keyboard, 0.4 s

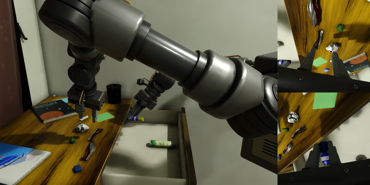R -38 397 856, -66 74 -13, 39 48 79, 20. L -186 336 729, -11 91 41, -96 -21 19, 40. Camera 544, 0 32 95, 100 2 0

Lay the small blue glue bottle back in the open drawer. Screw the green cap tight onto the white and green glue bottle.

R> d6 f36 s4 i20 q37 j4 x20 L> a48 f20 s24 k6 q28 l10
